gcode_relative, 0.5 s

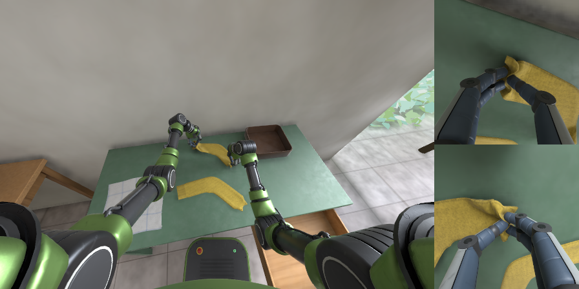R 576 -97 862, -1 -1 -100, -84 -55 1, 0, tips 0 -6 145, 12 4 147, -12 5 147. L 719 151 861, -1 1 -100, 35 -94 -1, 0, tips 0 8 147, 12 -7 148, -12 -8 148. Base. Head 0 52. Camera 113 0 1635, 61 0 -79, 0 -100 0

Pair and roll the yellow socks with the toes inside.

T1 G91 G1 X-54.3 Y-9.1 Z33.7 A0.3 B-0.6 C7.6 S0.0
T1 M100 (thumb) 0.0 3.1 -2.1
T1 M100 (index) 0.0 -2.6 -1.6
T1 M100 (middle) 0.0 -2.3 -1.2
T2 G91 G1 X-87.7 Y3.9 Z33.8 A-0.2 B-0.2 C7.2 S0.0
T2 M100 (thumb) 0.0 -25.8 -14.7
T2 M100 (index) 0.0 15.7 -10.4
T2 M100 (middle) 0.0 20.5 -10.8
